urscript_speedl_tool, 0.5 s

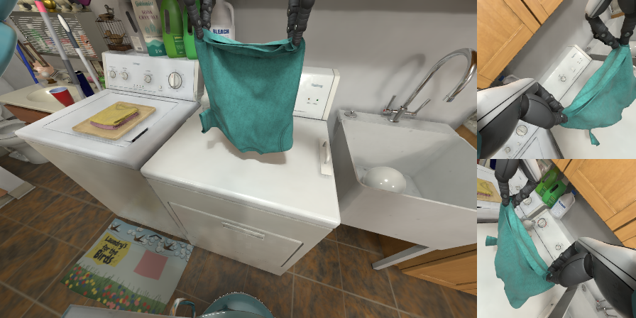R 110 54 383, 0 100 0, -9 0 100, 0, tips 16 38 125, 21 51 126, 8 52 126. L -80 53 441, 0 100 0, -49 0 -87, 0, tips 17 -37 125, 22 -52 126, 6 -43 123. Base. Camera 1356, 0 72 70, 100 0 0

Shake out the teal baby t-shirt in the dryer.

speedl(in_tool([0.000, 0.000, 0.000, 0.00, 0.00, 0.00]), a=5) # right
rq_move(255) # right
set_thumb([0.000, 0.000, 0.000]) # right
set_index([0.000, 0.000, 0.000]) # right
set_middle([0.000, 0.000, 0.000]) # right
speedl(in_tool([0.000, 0.000, 0.000, 0.00, 0.00, 0.00]), a=5) # left
rq_move(255) # left
set_thumb([0.000, 0.000, 0.000]) # left
set_index([0.000, 0.000, 0.000]) # left
set_middle([0.000, 0.000, 0.000]) # left
set_base([0.000, 0.000, 0.000])
